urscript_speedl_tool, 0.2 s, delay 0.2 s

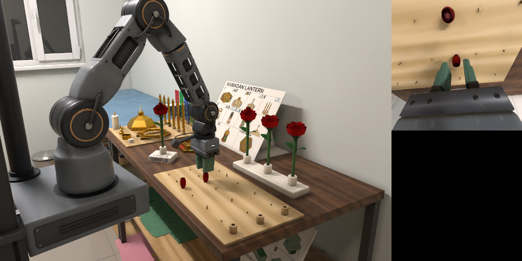R 22 410 979, 0 100 0, -51 0 86, 28. Base. Camera 476, -1 28 96, 100 2 0

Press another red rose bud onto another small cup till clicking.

speedl(in_tool([0.003, -0.003, 0.038, 0.00, 0.00, 0.00]), a=5)
rq_move(178)
set_base([0.000, 0.000, 0.00])
